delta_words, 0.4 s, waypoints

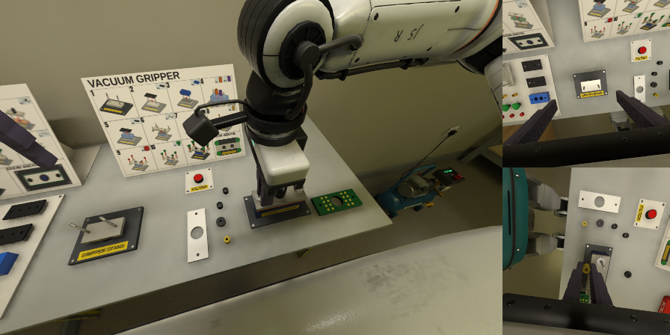R 28 299 170, 1 100 1, -24 -1 97, 15. L -401 203 164, 0 100 0, 97 0 24, 128. Base. Head -14 51. Camera 1286, 0 78 63, 100 0 0

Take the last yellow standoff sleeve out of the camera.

R left 50 down 70 near 40 tipnear 1 tipleft 1 close 15 L down 1 tipaway 0 B500500500 E500499
